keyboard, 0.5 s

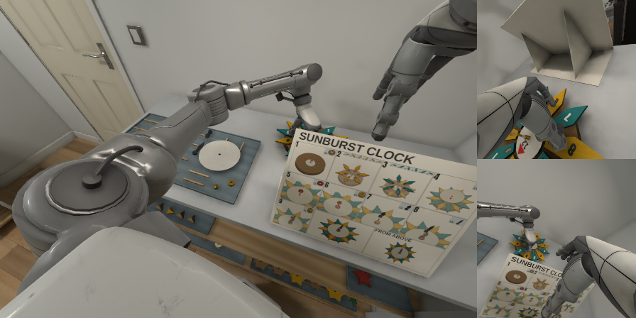R 226 156 243, 0 100 0, 57 0 82, 104, tips 9 -10 133, 25 112 135, 7 113 135, -11 113 131. L 241 482 514, -10 99 -5, -57 -2 82, 25, tips 15 -22 122, 17 -79 124, 7 -47 80, -11 -43 71. Base. Head 35 48. Camera 1398, 0 75 66, 100 0 0

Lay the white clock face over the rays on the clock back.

L> a15 r24 s11 q20 middle 0 0 1
